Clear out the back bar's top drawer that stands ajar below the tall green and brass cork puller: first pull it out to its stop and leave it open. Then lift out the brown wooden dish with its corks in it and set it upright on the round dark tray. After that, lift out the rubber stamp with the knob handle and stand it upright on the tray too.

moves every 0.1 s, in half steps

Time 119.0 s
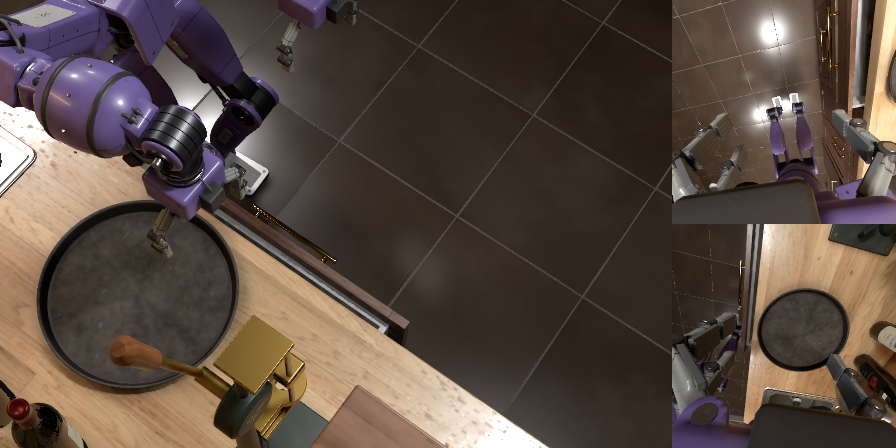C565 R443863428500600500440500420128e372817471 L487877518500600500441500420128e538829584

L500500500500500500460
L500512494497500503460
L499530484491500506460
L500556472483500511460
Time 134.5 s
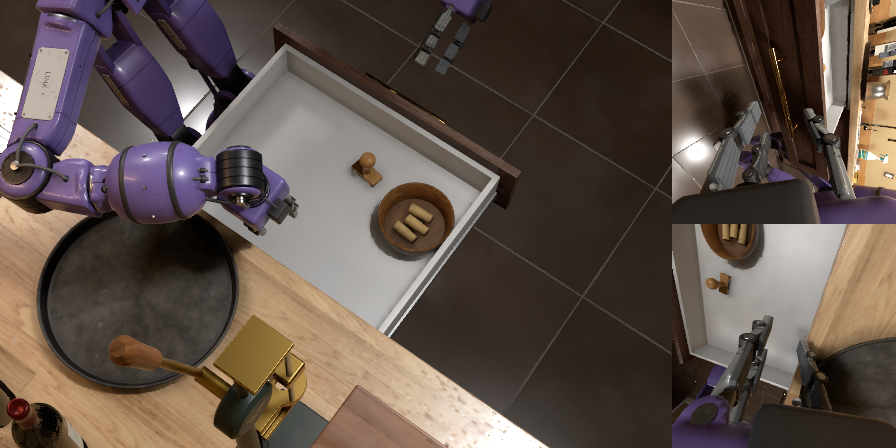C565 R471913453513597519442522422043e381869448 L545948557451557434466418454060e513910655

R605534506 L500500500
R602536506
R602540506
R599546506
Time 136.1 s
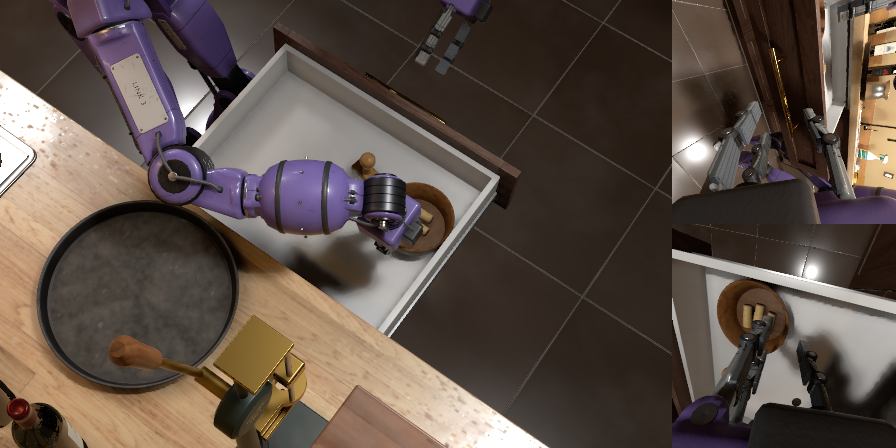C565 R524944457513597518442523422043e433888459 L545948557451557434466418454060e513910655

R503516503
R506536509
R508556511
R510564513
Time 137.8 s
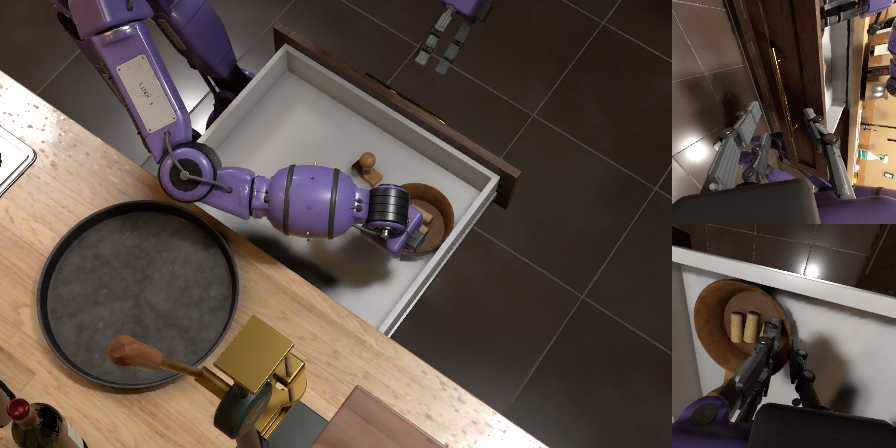C565 R527959460513597518442523422017e436894464 L545948557451557434466418454060e513910655

hold
hold
R499480499
R493456496
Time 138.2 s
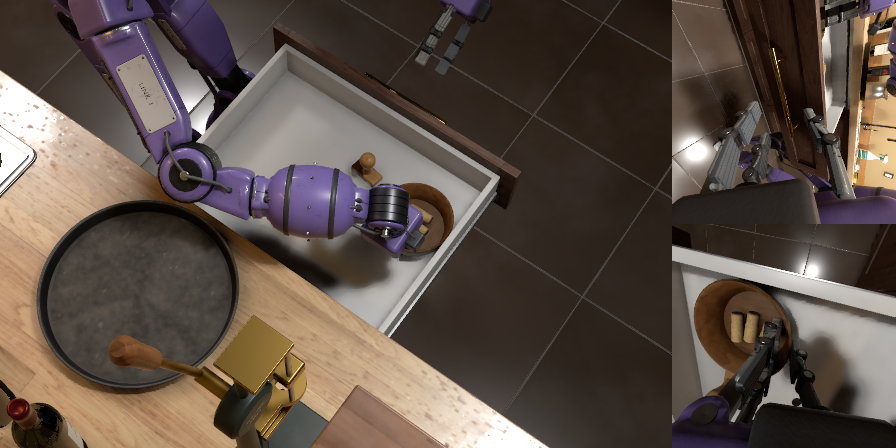C565 R527959460513597518442522422017e435894464 L545948557451557434466418454060e513910655

R479430487500496500500
R460418477500494500500
R446416466501492499500e449462457
R434424462503490500500
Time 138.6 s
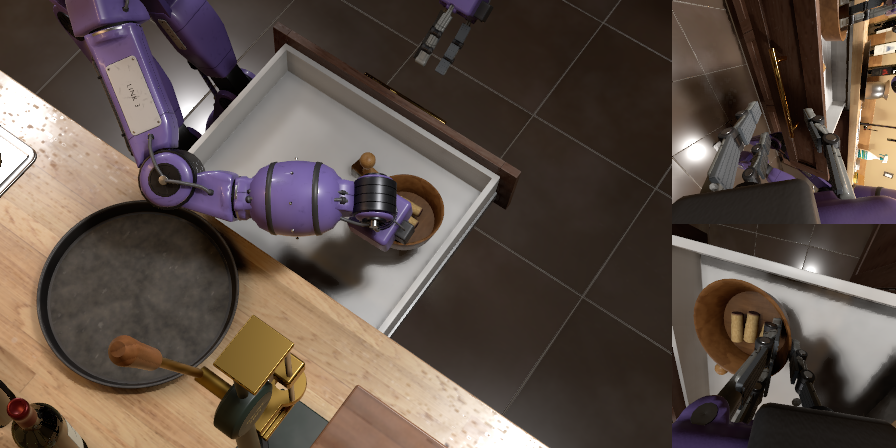C565 R519942456513598518445522419017e427888457 L545948557451557434466418454060e513910655

R428428459503490500500
R427428457501490501500
R428428456501488501500
R428430456501488501500
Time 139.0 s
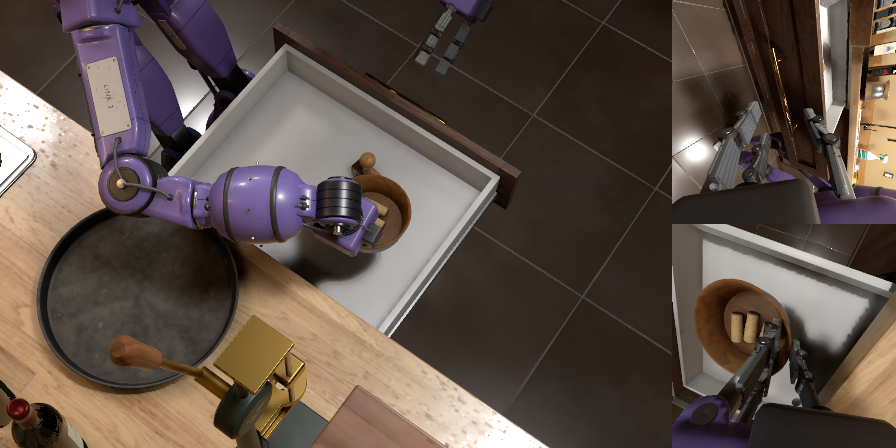C565 R503926446511598519452522415017e414880450 L545948557451557434466418454060e513910655

R425436456501490501500
R421442454501488501500
R417450450503488500500
R411460447501488499500
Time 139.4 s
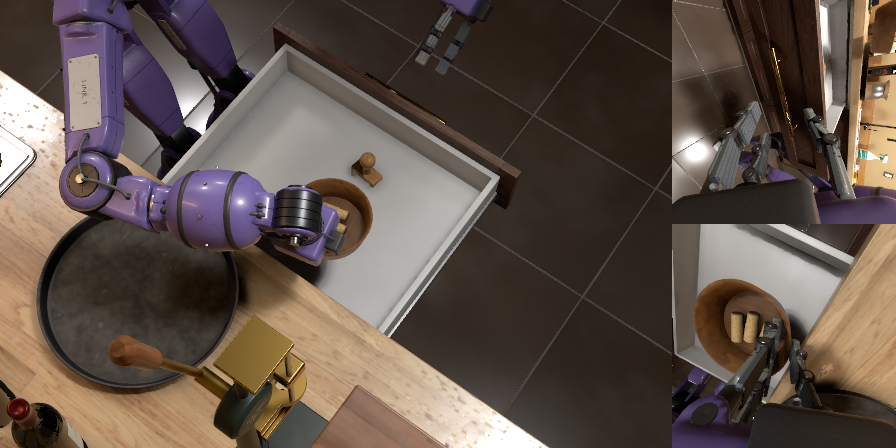C565 R486913437509597520459522411017e400872446 L545948557451557434466418454060e513910655

R410472446500486500500
R408482444501486501500
R407492446501486501500
R407498446500486500500
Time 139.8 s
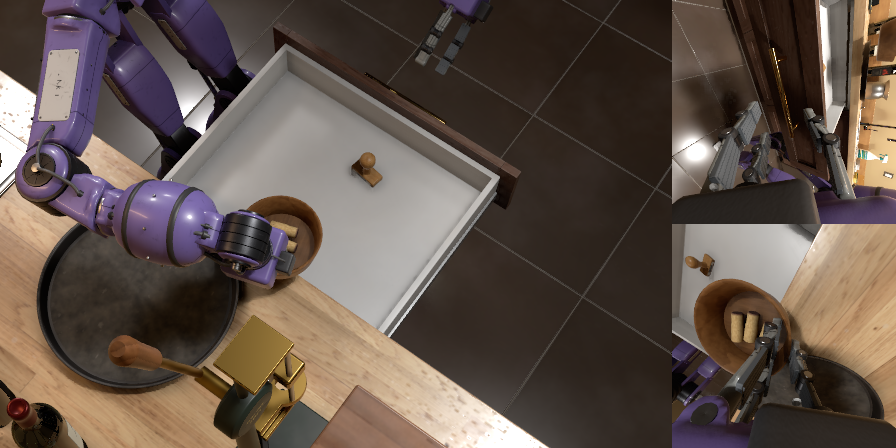C565 R465909425507597522469523408017e385865446 L545948557451557434466418454060e513910655

R405500444500488500500e441464505
R405500444500488500500
R408500444500486500500
R407502446500486503500
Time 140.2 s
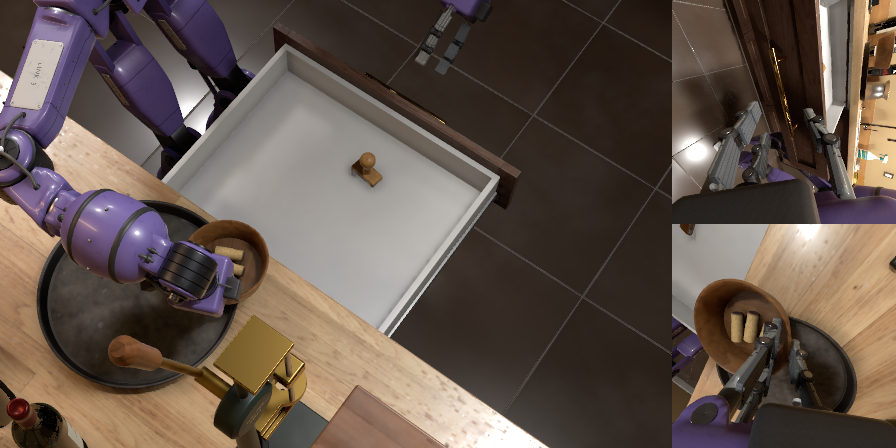C565 R444909413506597522479523405017e372858448 L545948557451557434466418454060e513910655

R408504447500486503500
R414508450500488500500
R437516462500492500500
R460520477499494501500
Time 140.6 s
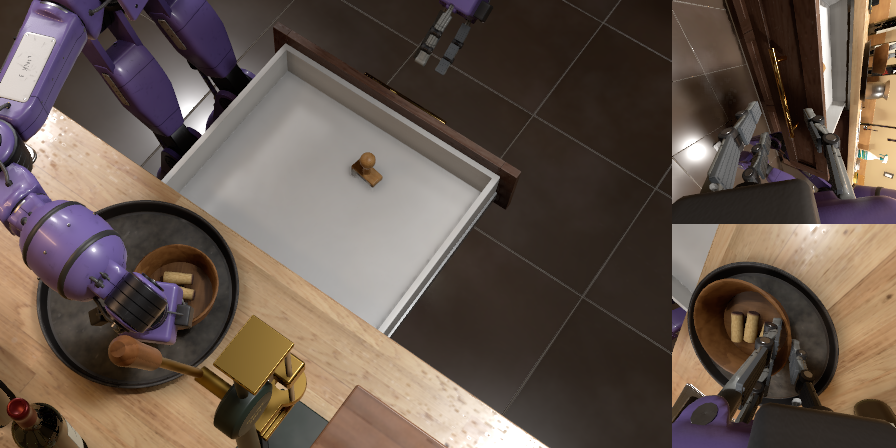C565 R426912403504597523488523404017e366854450 L545948557451557434466418454060e513910655

R484514490
R497504497
hold
hold
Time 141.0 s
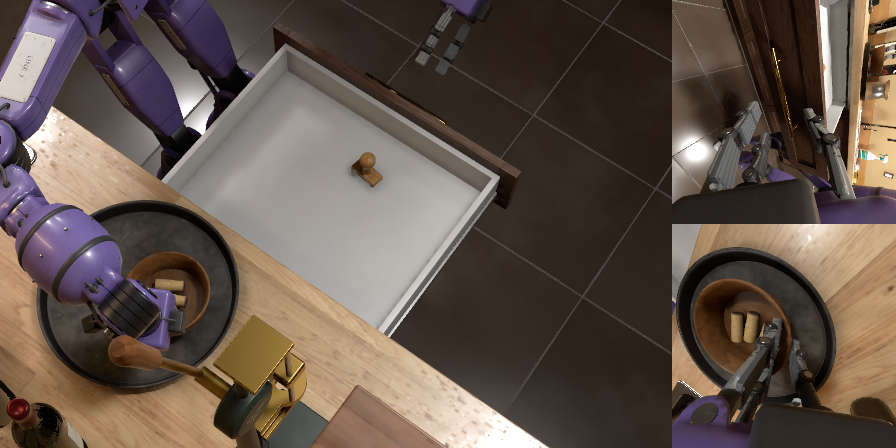C565 R424914401502598522489522403017e366854450 L545948557451557434466418454060e513910655

R500510500
R500522500
R499526501
R500524500
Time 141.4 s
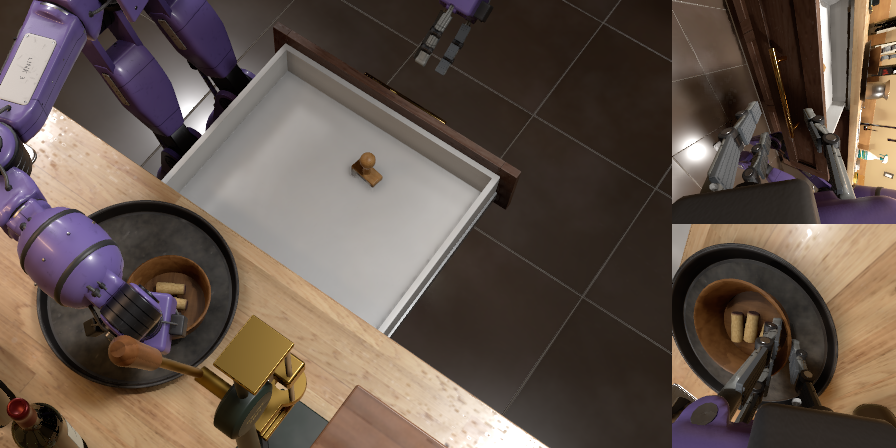C565 R424918401502598522489522403017e366856450 L545948557451557434466418454060e513910655

R501520501501500499500
R501514501
R500506500
R499504501500500500524
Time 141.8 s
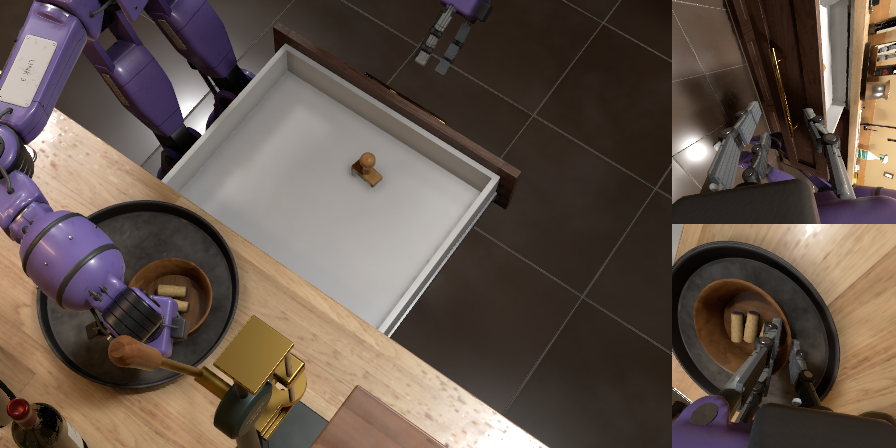C565 R424921401503597522489523403017e366858450 L545948557451557434466418454060e513910655

hold
R500502500
hold
hold
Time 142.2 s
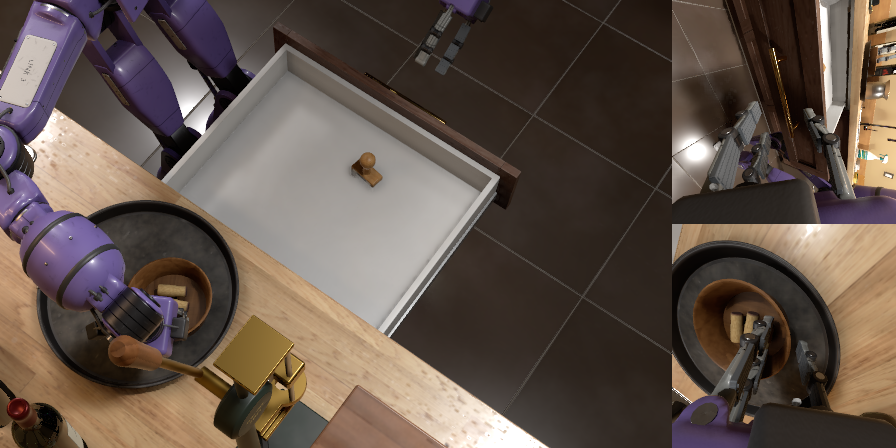C565 R424921401503597522489523403041e366858450 L545948557451557434466418454060e513910655

hold
hold
hold
R499480496
R499456493
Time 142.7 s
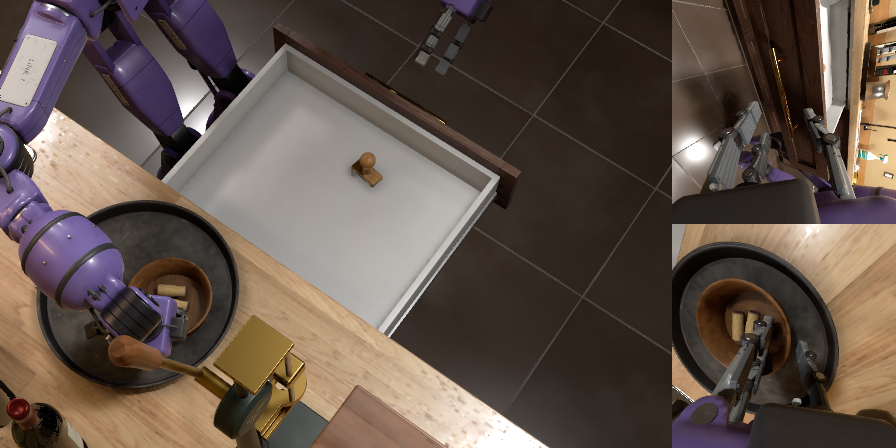C565 R424918401503597522489523403041e366858450 L545948557451557434466418454060e513910655

R501428490
R507414496499502501518
R530434524497508503500e499468501
R555468558497514503500e494476503
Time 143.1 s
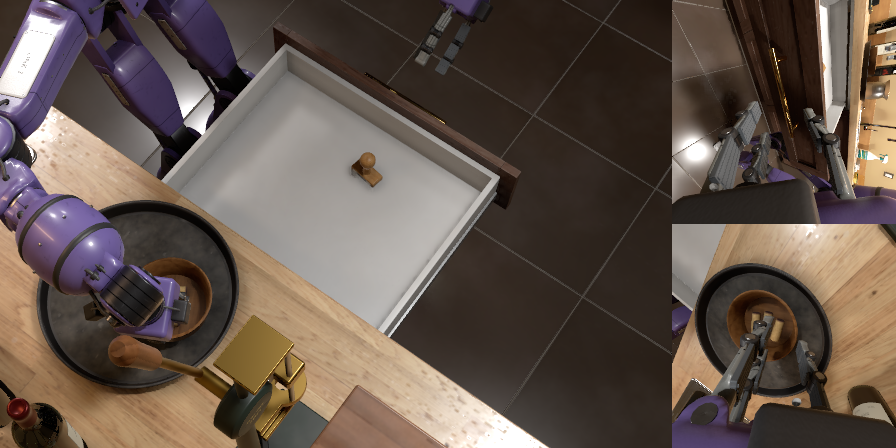C565 R428903404503598521485521403041e367851450 L545948557451557434466418454060e513910655

R566494578497516503500
R569506581494518503500
R569514584496518501500
R570510582496518501500
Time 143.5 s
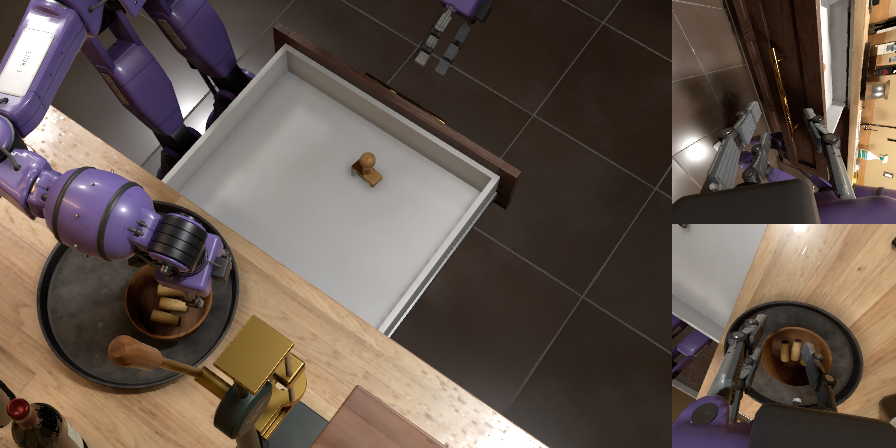C565 R443904421503599516471516406059e366850450 L545948557451557434466418454060e513910655

R570510582496518501500
R572512584496518501500
R570512582496518501500
R569512581496516501500
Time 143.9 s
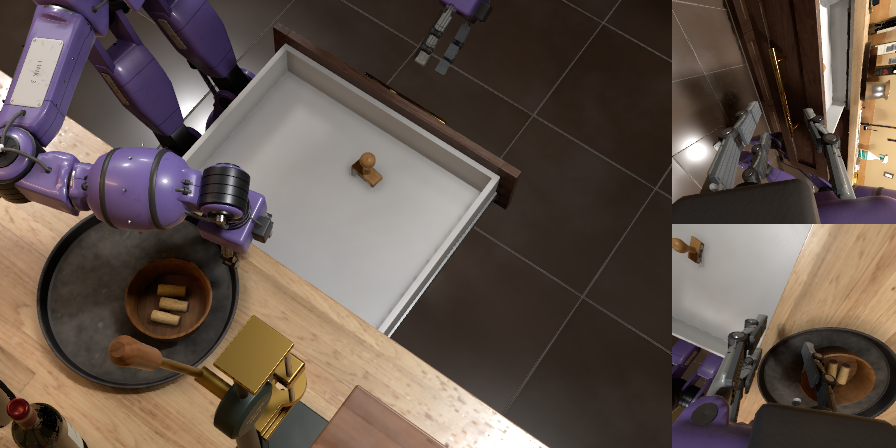C565 R459906439503599511458511410059e374857448 L545948557451557434466418454060e513910655

R568512582496516501500
R568512582496516501500
R569516581497516500500
R569522581499516501500e576526495
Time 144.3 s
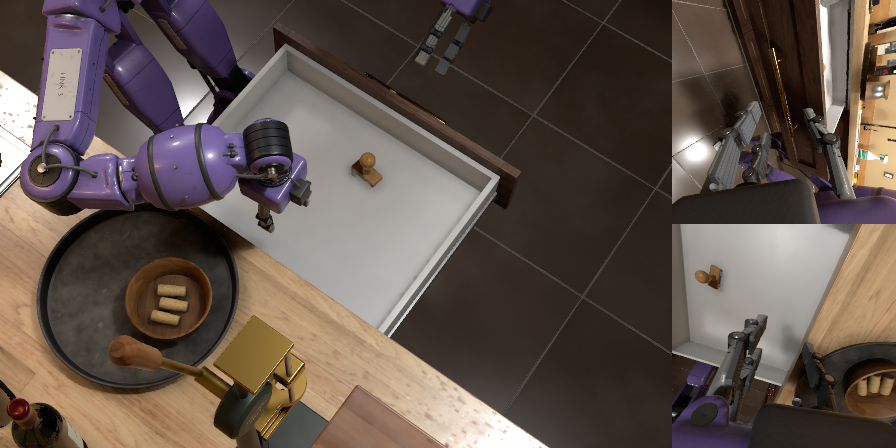C565 R472909455503600507448508415059e389866446 L545948557451557434466418454060e513909655

R568528579497514503500e578516496
R565532577496512501500e581526505
R565534577497512500500
R562542577497512500500e581530516
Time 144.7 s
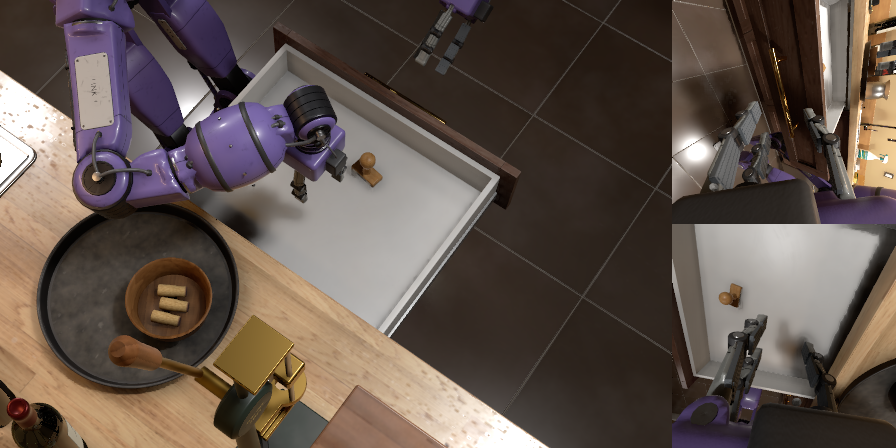C565 R489917474501600504439504421059e407872447 L545948557451557434466418454060e513910655

R562544574497510500500e578516516
R562546574497510500500e579522523
R562546574497510500500
R561548572497510500500
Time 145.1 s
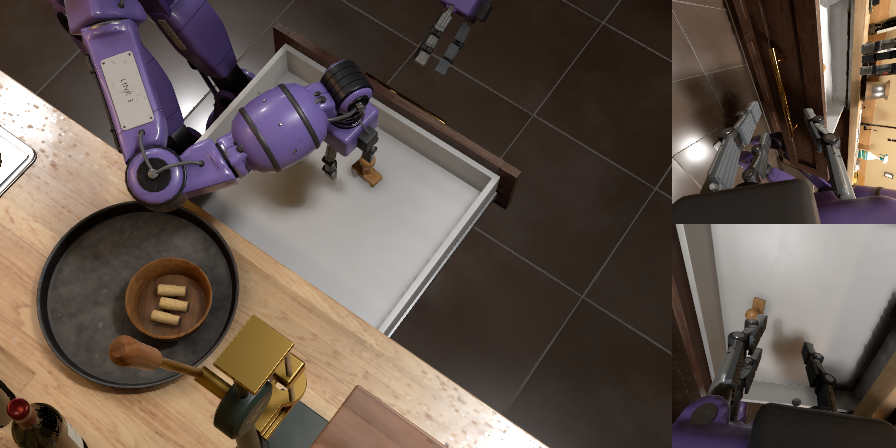C565 R503927490500600501433501426059e426877452 L545948557451557434466418454060e513910655

R558552570497508500500
R551554562499508499500
R534552540
R514544517500502500500
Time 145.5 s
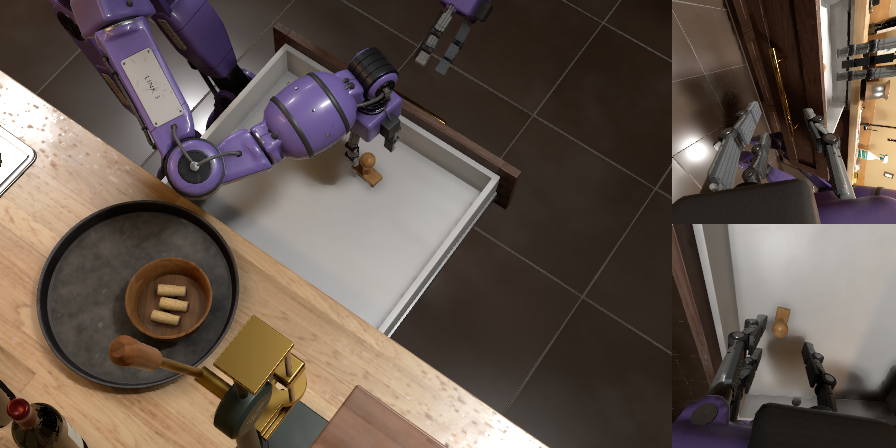C565 R512937501500600500429500429059e439885460 L545948557451557434466418454060e513910655

R503526503
R500510500
hold
hold
hold
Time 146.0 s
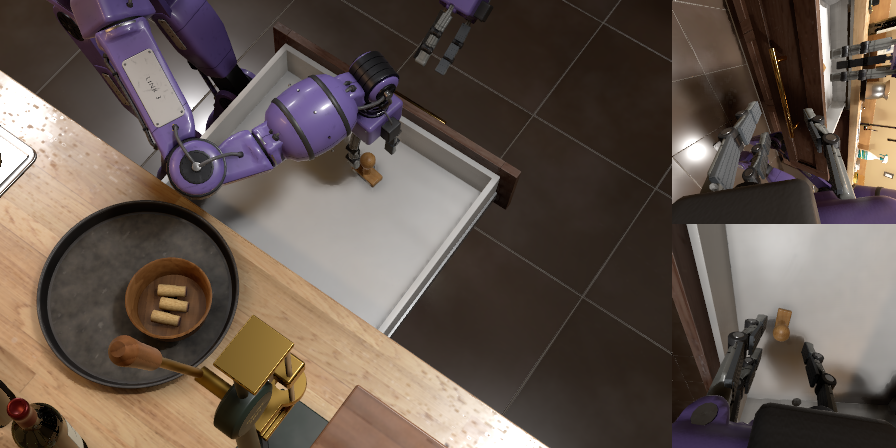C565 R513941502500600500429500430059e439887462 L545948557451557434466418454060e513910655

hold
R503516503
R504534504500502500500
R503556506
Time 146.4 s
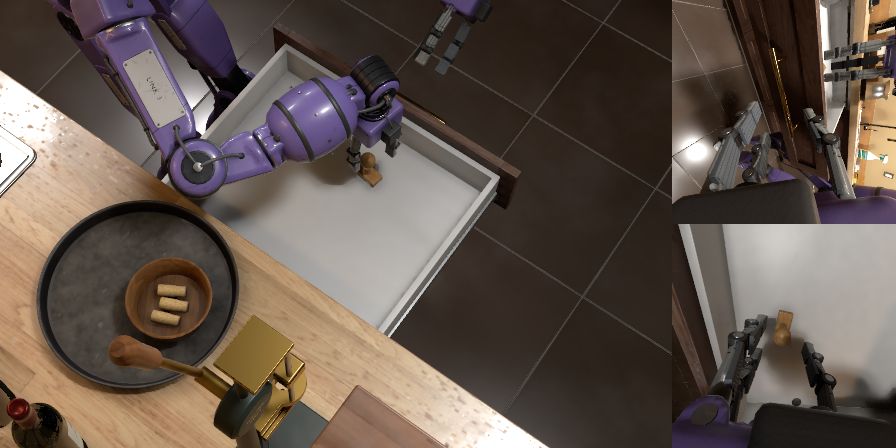C565 R514946502500600500428500430059e439889462 L545948557451557434466418454060e513910655

R501570504
R500574503
R500564500e493522510
R500548500e496514507
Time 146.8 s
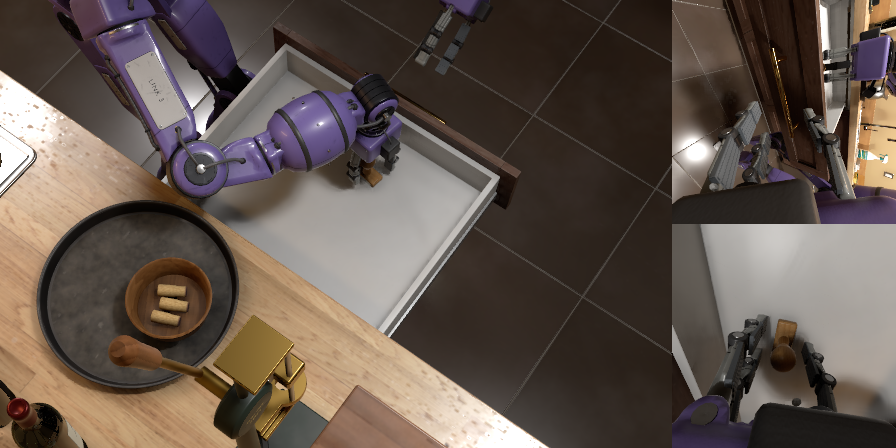C565 R514961502499600500428499430059e438895466 L545948557451557434466418454060e513910655

R500532500
R500518500
hold
hold
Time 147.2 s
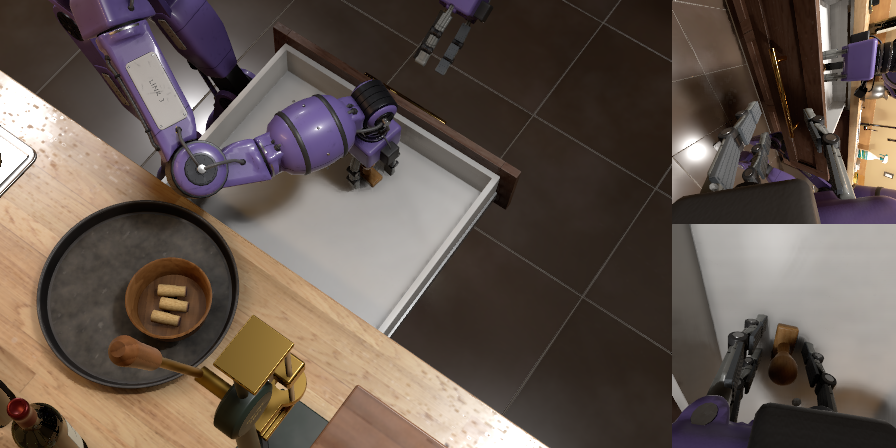C565 R514964502500600500428500430059e438897466 L545948557451557434466418454060e513910655

R500498500500502500460
R500500500500502500460
R500500500500500500460
hold
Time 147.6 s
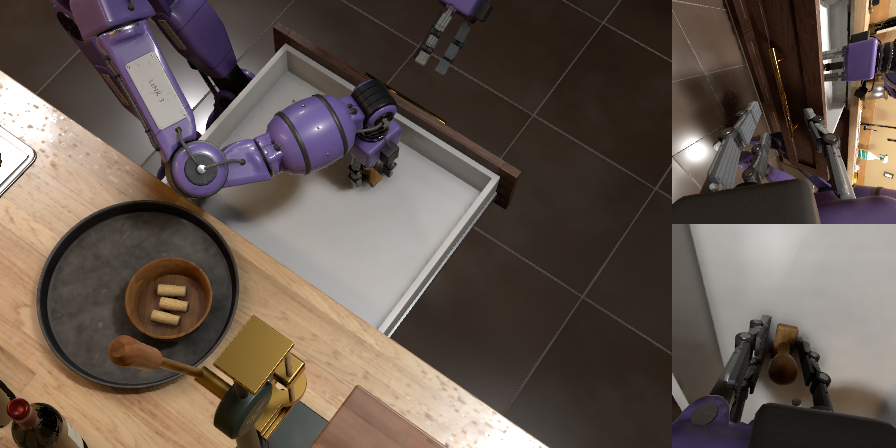C565 R514964502500600500428500431040e438897466 L545948557451557434466418454060e513910655

R500500500500500500460
R500500500500500500469
hold
hold
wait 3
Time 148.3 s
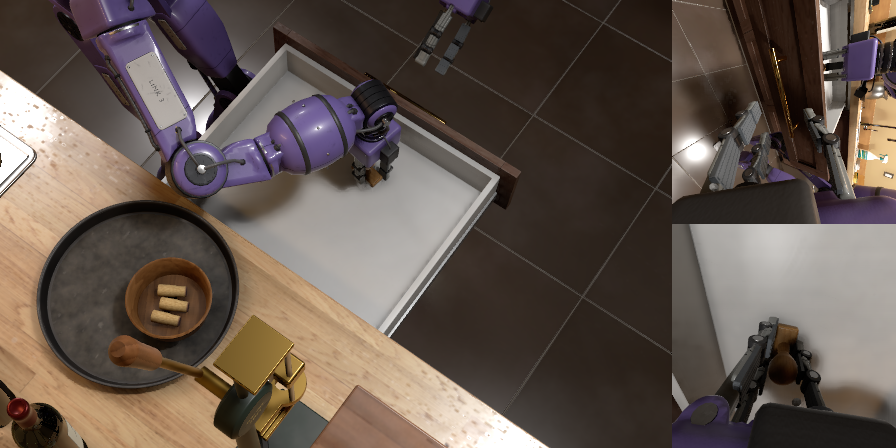C565 R514964502500600500428500431029e438897466 L545948557451557434466418454060e513910655

R497480500
R493456496
R476434484500498500500
R453426476500496500500
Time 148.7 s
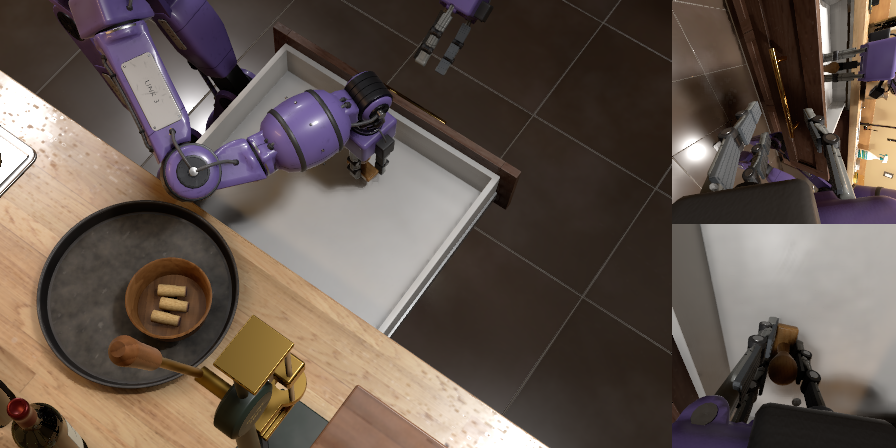C565 R510953500500600500429500430029e436893463 L545948557451557434466418454060e513910655

R434430464500496500500
R421440457501496501500e429458452
R418446454501494501500e422454453
R418446454500494503500
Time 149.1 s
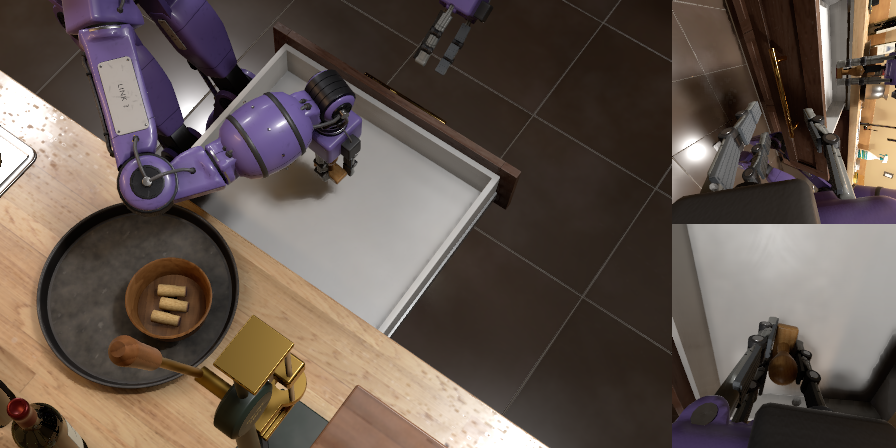C565 R493940491501600500431501427029e420884453 L545948557451557434466418454060e513910655

R418446454500496503500
R418446454501496501500
R415446454501494501500
R417446453500494503500
